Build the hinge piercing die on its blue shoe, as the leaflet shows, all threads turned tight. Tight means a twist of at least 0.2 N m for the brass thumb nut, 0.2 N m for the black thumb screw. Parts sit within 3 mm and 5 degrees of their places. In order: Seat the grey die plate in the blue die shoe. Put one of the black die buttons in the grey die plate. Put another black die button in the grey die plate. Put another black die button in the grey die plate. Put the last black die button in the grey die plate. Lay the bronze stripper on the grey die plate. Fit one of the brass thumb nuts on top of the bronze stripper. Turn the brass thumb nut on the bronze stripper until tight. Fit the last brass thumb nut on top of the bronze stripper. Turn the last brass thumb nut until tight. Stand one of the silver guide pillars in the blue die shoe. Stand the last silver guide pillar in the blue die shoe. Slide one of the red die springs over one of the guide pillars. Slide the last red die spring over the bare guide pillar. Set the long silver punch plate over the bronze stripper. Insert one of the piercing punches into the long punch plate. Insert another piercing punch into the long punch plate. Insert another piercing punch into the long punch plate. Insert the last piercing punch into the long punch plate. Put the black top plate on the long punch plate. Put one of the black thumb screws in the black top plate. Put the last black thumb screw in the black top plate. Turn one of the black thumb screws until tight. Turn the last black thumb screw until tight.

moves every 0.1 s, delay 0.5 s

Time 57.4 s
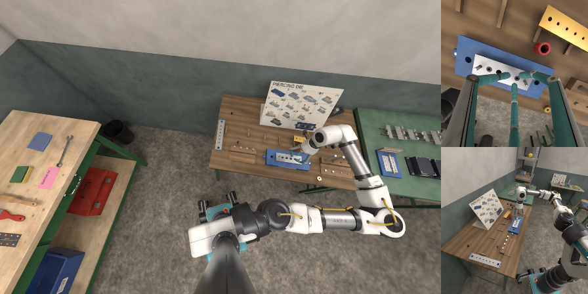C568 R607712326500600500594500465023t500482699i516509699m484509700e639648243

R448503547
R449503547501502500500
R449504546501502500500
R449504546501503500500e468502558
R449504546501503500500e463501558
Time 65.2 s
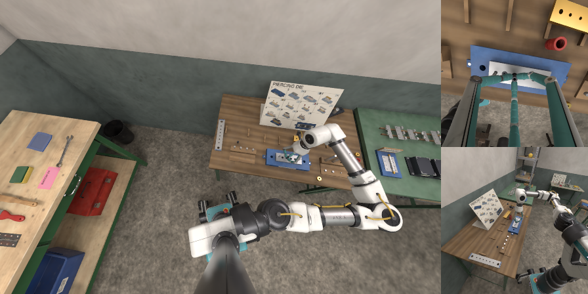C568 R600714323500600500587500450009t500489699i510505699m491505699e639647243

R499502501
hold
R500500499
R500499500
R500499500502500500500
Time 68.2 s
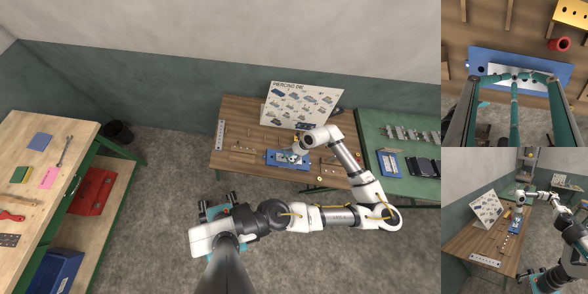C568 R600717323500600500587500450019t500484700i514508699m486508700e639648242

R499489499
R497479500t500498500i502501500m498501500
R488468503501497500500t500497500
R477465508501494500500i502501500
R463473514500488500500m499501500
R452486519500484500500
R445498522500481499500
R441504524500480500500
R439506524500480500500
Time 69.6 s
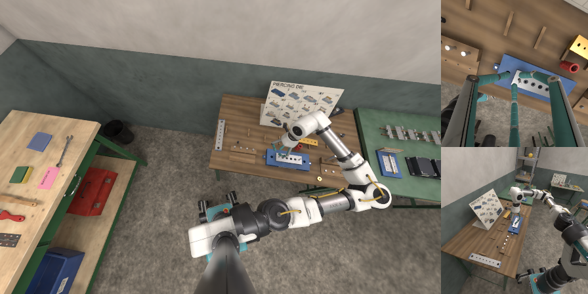C568 R578706332500600500597500474024t500481700i516509699m484509700e636647269

R439507524501480501500
R440508524501480500500
R441511523501480500500
R446515521500481500500
R460519514500487501500
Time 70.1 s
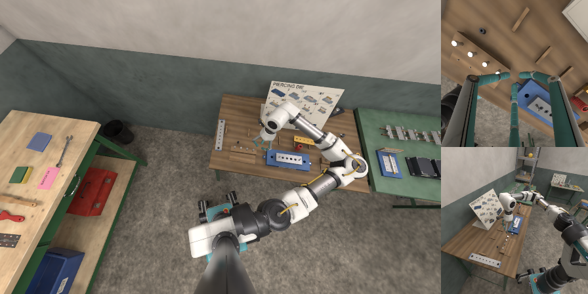C568 R553710343500600499600500503024t500481700i516509699m484509700e624648296

R477521508
R490516502501498501500
hold
R499502499
hold
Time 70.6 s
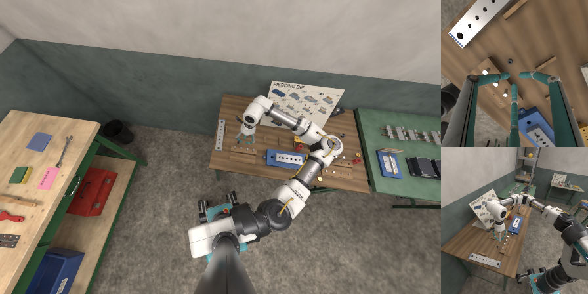C568 R530715353501600499595500531024t500481700i516509699m484509700e607650316

hold
R500504499
R500510498
R500515498
R500515498
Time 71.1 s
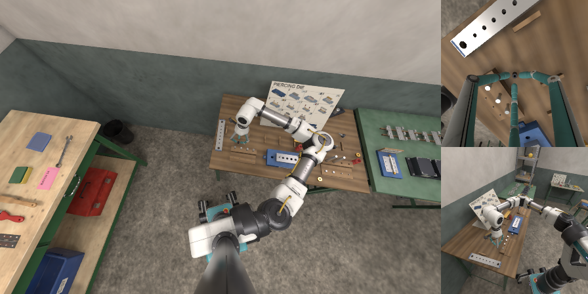C568 R526720354500600500594500534024t500481700i516509699m484509700e606652317

R499510499
R499504499
hold
Rt500504500i498498500m503498500
Rt500506500i496497500m505497500
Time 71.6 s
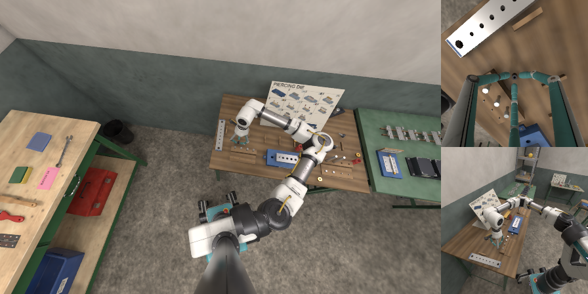C568 R526725354500600500594500534024t500481700i516509699m484509700e607654316

Rt500506500
Rt500506500i496498500m505497500
Rt500506500i496498500m505497500
Rt500502500i495498500m505497500
Rt500504498i495497498m505497498
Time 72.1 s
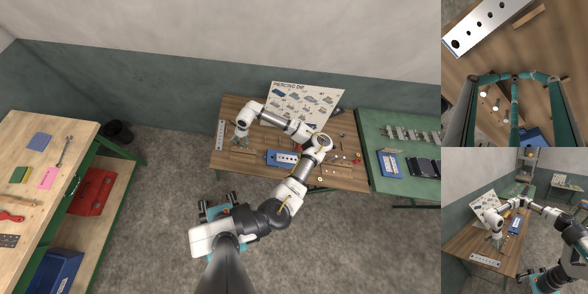C568 R526726354500600500594500534016t500486700i513507700m487507700e607654316

Rt500508496i490494495m510494495
hold
Rt500507498
Ri492495497m509495496
hold
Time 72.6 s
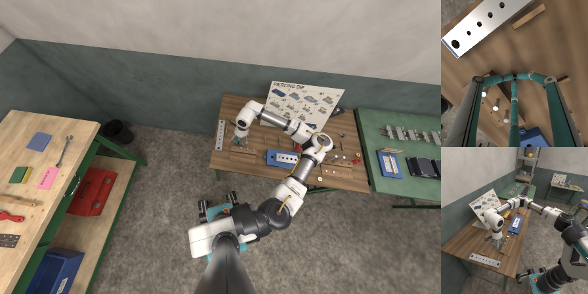C568 R526726354500600500594500534011t500489700i511506700m490506701e607654316

hold
R503491498
R510484497
R527481494e520490481
R543483490
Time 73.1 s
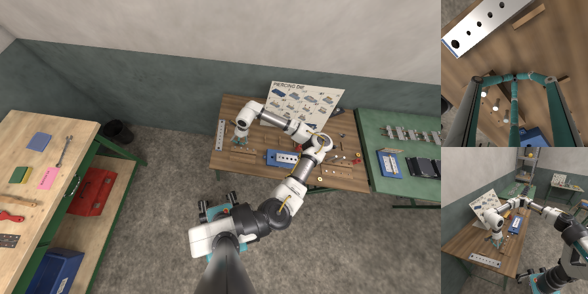C568 R526726354500600500594500534009t500490699i511506699m490506699e607654316

R556486488
R562488486
R564488487
R564488486i491496497
R563488486
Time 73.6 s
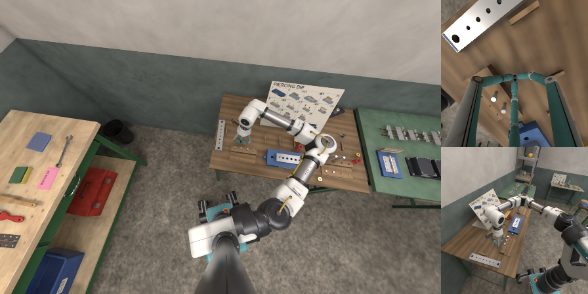C568 R533721353500600500594500534009t500490699i511506699m490506699e612652311

R563488485
R562488483
R562487480
R559487474
R557488469
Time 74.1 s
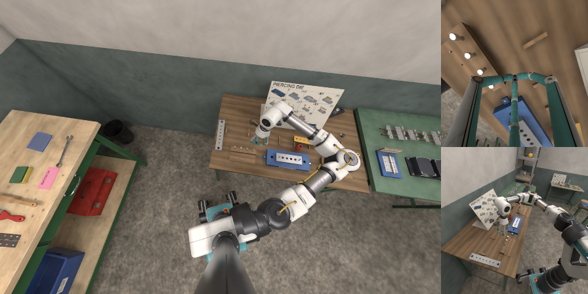C568 R559717348499600500594501534009t500490699i511506699m490506699e627650290

R554488464e514497437
R551488460e510499437
R548491458e507502436
R544496459
R532506469
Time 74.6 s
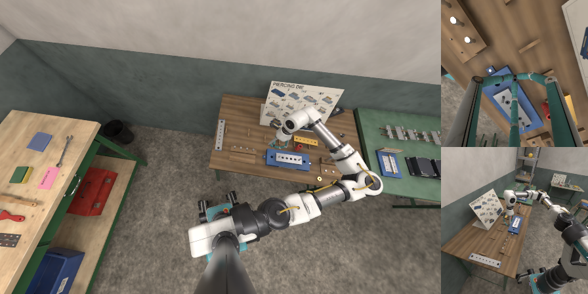C568 R585712339499600500594501534009t500490699i511506699m490506699e636647266

R519514481
R508514492
R502508497
hold
hold
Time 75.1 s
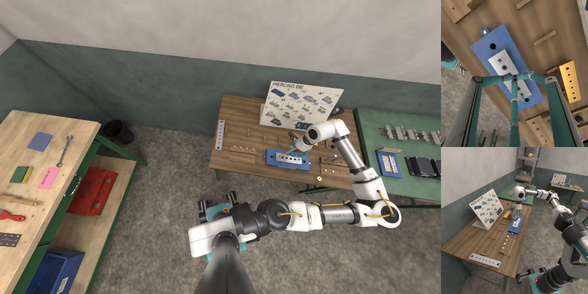C568 R605711323499600500594501534009t500490699i511506699m490506699e639647242

hold
R497500500496500495500
R494501501491500490500
R492503503488500485500
R491503504487500484500
R494503502490500487500
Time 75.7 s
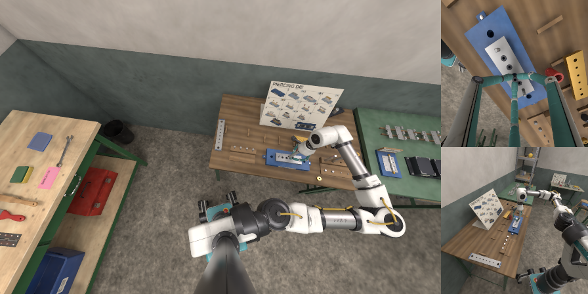C568 R607714322500600500594500534009t500490699i511506699m490506699e638647238

R496502501493500491500
R498501500
R498500500
R498500500
R499500500
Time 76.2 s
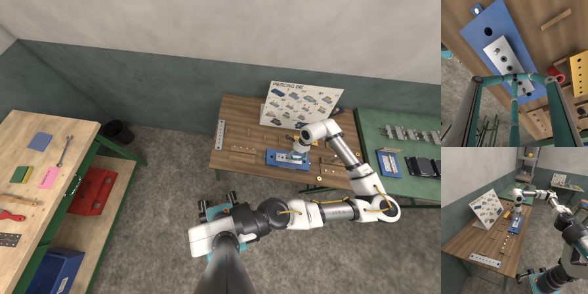C568 R606715322515598487593491535009t500490699i511506699m490506699e638646255

R500500500501500501500
R500499499503500504500
R502498497507500508500
R503498495511500512500
R505499494513500515500e503502448
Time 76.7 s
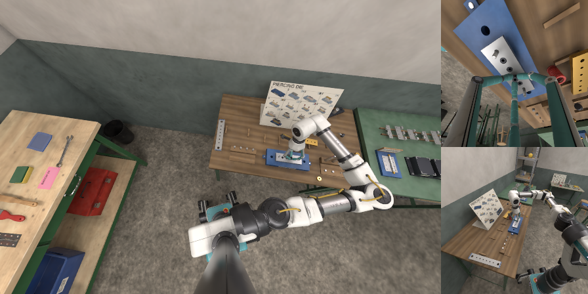C568 R605716322520596482593487535009t500490699i511506699m490506699e638646259

R505500494513501515500
R504500495509500511500
R502499497505500506500
hold
hold
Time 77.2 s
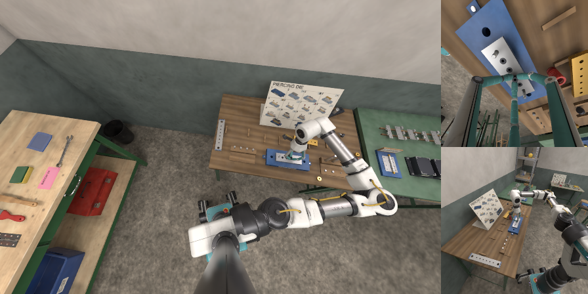C568 R606717322511599490594493535009t500490699i510506699m490506699e639646248

hold
Rt500503499i496497499m504497499
Rt500499500i499500500m500500501
Ri501500500m499501500
Rt500498500i501501500m499501500
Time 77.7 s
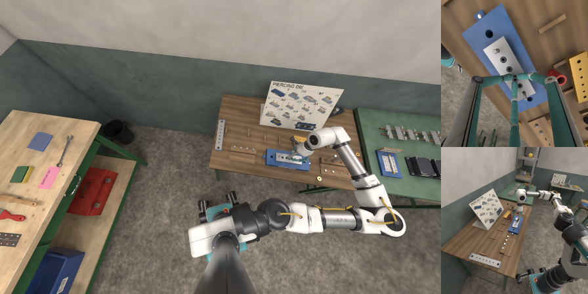C568 R606717322499600500594501534009t500490699i510506699m490506699e638647238

Rt500498500i502501500m498501499
Rt500497500i502502500m498501500
Rt500496500i502501500
Ri501500500
Rm499500500
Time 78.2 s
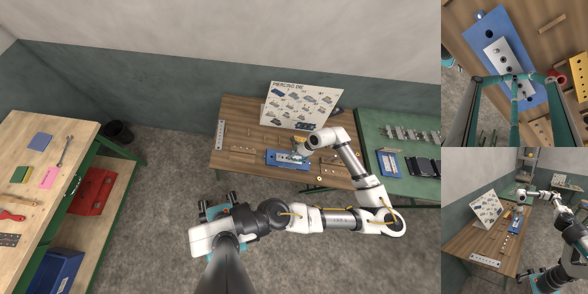C568 R606717322499600500594501534013t500489700i512507700m489507700e638647238

hold
hold
hold
R499493498
R499486498
